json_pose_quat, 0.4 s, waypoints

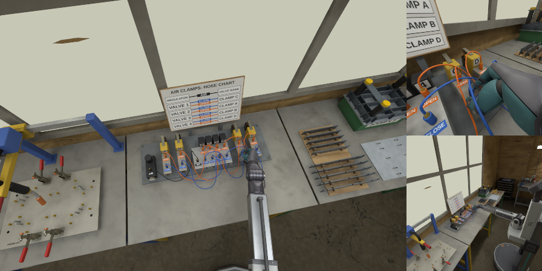R 913 -194 70, 54 35 -76, 57 -82 2, 8, tips 15 29 121, 15 67 123, 6 36 87, -9 31 78, -18 32 70. Base. Camera 496 102 1165, 47 -7 -88, -19 -98 -2
{"arm": {"position": [0.913, -0.194, 0.070], "rotation": [0.091, -0.895, -0.283, -0.332], "gripper": 0.008, "thumb": [0.015, 0.029, 0.121], "index": [0.015, 0.067, 0.123], "middle": [0.006, 0.036, 0.087], "ring": [-0.009, 0.031, 0.078], "little": [-0.018, 0.032, 0.070]}, "base": [0.000, 0.000, 0.000]}

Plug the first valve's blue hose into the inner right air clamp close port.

{"arm": {"position": [0.904, -0.202, 0.084], "rotation": [0.089, -0.893, -0.293, -0.328], "gripper": 0.021, "thumb": [0.015, 0.019, 0.121], "index": [0.015, 0.076, 0.123], "middle": [0.006, 0.036, 0.086], "ring": [-0.009, 0.032, 0.078], "little": [-0.017, 0.033, 0.070]}}
